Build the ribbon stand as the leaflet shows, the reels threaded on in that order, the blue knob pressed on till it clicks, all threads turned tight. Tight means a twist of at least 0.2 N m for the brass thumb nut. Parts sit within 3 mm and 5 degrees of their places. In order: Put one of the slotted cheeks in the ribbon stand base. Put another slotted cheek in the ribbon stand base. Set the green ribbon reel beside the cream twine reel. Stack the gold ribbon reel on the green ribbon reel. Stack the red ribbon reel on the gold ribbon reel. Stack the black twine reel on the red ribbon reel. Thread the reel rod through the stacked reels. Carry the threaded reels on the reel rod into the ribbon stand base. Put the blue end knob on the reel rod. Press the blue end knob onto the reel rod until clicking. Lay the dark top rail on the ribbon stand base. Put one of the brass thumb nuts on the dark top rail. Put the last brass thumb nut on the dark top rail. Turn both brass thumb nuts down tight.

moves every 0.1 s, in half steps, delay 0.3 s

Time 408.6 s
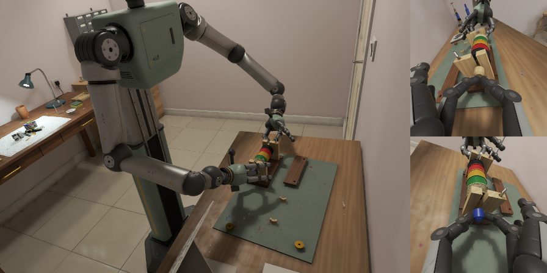C531 R517674455563550560578458453015t500483644i523578645m500516646r477577645e402625435 L547676509469535412421542545000t500510644i523409638m500496646r477409638e520596602

Rt500499500m500500501
Rm500501500
Rt500499500
Rm500500499
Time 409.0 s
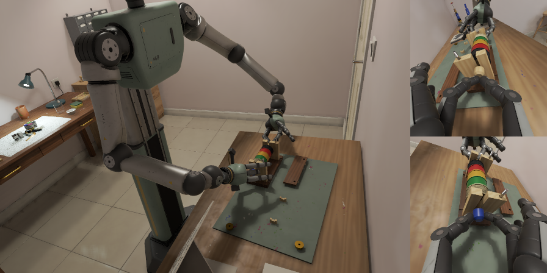C531 R517674456563550560578458453016t500483644i523578645m500516646r477577645e403625436 L547676509469535412421542545000t500510644i523409638m500496646r477409638e520596602

Rt500497500m500502499
Rt500494500i500508496m500505500r500508496
R494498490502504499500t500493500i500514492m500506500r500516491
R488496479502506499500t500496501i500514492m500504501r500517490
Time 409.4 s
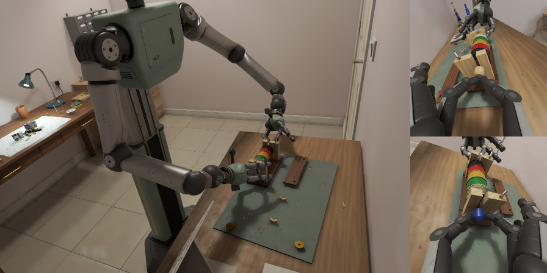C531 R517674456563550560578458453020t500481644i523578645m500518646r477577645e403625436 L547676509469535412421542545000t500510644i523409638m500496646r477409638e520596602

R486496476501504497500i500513491r500516490
R486498480i500511492r500510492
R491500489i500509493r500507494
Rr500504496
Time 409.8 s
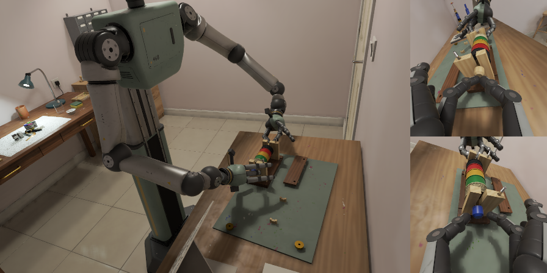C531 R516674453565549558576458451031t500475645i523591638m500524646r477592637e400625435 L547676509469535412421542545000t500510644i523409638m500496646r477409638e520596602

R499498498i500504497
Rr500502499
R497498499t500502500m500498500 L497498499
Rt500506500m500495500 L498498501
